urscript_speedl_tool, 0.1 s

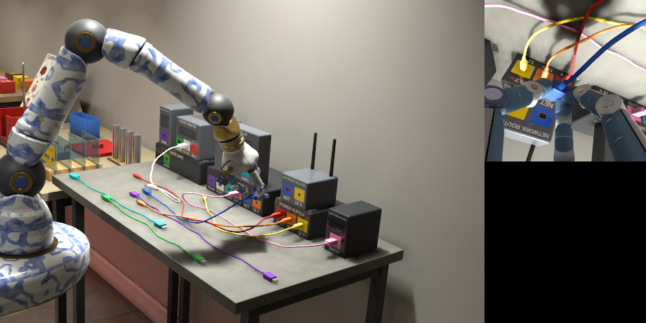R 64 536 1563, 40 87 28, -53 -3 85, 6, tips 0 -23 145, 3 2 145, -6 2 147. Base. Camera 653, 2 28 96, 100 -6 0

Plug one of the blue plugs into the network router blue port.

speedl(in_tool([-0.094, 0.008, 0.053, -0.23, 0.01, -0.31]), a=5)
rq_move(196)
set_thumb([0.000, 0.000, 0.000])
set_index([0.000, 0.000, 0.000])
set_middle([0.000, 0.000, 0.000])
set_base([0.000, 0.000, 0.00])
